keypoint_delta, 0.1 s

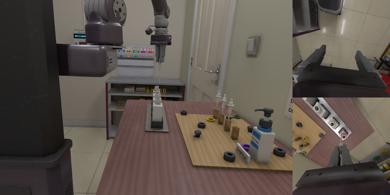R 73 44 946, 2 100 1, -82 1 57, 12. L -568 38 991, 0 100 0, -100 0 -1, 94. Base. Camera 310, 1 25 97, 100 -4 0

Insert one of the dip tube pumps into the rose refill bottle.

R491501511496500505503500500 L500500500 B500500500
